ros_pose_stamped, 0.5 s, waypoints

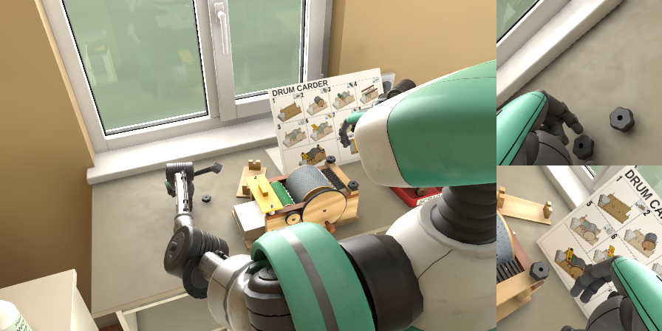R 597 -236 1013, -1 0 -100, 90 44 -1, 36, tips 15 22 125, 24 72 125, 6 73 125, -10 40 66, -21 39 60. L 702 269 866, 0 1 -100, -100 -1 0, 22, tips 15 -21 124, 15 -73 125, 6 -44 74, -10 -40 66, -21 -39 60. Base. Camera -215 331 1655, 77 -22 -59, -31 -95 -5
right_pose: {position: {x: 0.5968, y: -0.2357, z: 1.0130}, orientation: {x: -0.531, y: -0.847, z: 0.004, w: 0.006}}
right_gripper: {position: 0.0357}
right_thumb: {thumb_x: 0.0152, thumb_y: 0.0216, thumb_z: 0.1247}
right_index: {index_x: 0.0238, index_y: 0.0720, index_z: 0.1252}
right_middle: {middle_x: 0.0063, middle_y: 0.0727, middle_z: 0.1253}
right_ring: {ring_x: -0.0096, ring_y: 0.0399, ring_z: 0.0659}
right_little: {little_x: -0.0209, little_y: 0.0387, little_z: 0.0597}
left_pose: {position: {x: 0.7016, y: 0.2689, z: 0.8664}, orientation: {x: -0.709, y: 0.705, z: 0.004, w: 0.001}}
left_gripper: {position: 0.0221}
left_thumb: {thumb_x: 0.0150, thumb_y: -0.0210, thumb_z: 0.1241}
left_index: {index_x: 0.0153, index_y: -0.0725, index_z: 0.1252}
left_middle: {middle_x: 0.0062, middle_y: -0.0437, middle_z: 0.0744}
left_ring: {ring_x: -0.0098, ring_y: -0.0402, ring_z: 0.0660}
left_little: {little_x: -0.0215, little_y: -0.0387, little_z: 0.0599}
base: {forward: 0.0000, left: 0.0000, turn_left: 0.000}

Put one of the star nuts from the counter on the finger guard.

right_pose: {position: {x: 0.5965, y: -0.2357, z: 1.0128}, orientation: {x: -0.531, y: -0.847, z: 0.004, w: 0.006}}
right_gripper: {position: 0.0360}
right_thumb: {thumb_x: 0.0152, thumb_y: 0.0217, thumb_z: 0.1247}
right_index: {index_x: 0.0238, index_y: 0.0723, index_z: 0.1254}
right_middle: {middle_x: 0.0069, middle_y: 0.0729, middle_z: 0.1255}
right_ring: {ring_x: -0.0097, ring_y: 0.0398, ring_z: 0.0658}
right_little: {little_x: -0.0207, little_y: 0.0387, little_z: 0.0598}
left_pose: {position: {x: 0.7017, y: 0.2694, z: 0.8644}, orientation: {x: -0.710, y: 0.704, z: 0.007, w: 0.005}}
left_gripper: {position: 0.0224}
left_thumb: {thumb_x: 0.0151, thumb_y: -0.0209, thumb_z: 0.1241}
left_index: {index_x: 0.0151, index_y: -0.0727, index_z: 0.1252}
left_middle: {middle_x: 0.0061, middle_y: -0.0431, middle_z: 0.0730}
left_ring: {ring_x: -0.0100, ring_y: -0.0407, ring_z: 0.0655}
left_little: {little_x: -0.0216, little_y: -0.0393, little_z: 0.0588}
base: {forward: 0.0000, left: -0.0001, turn_left: 0.000}
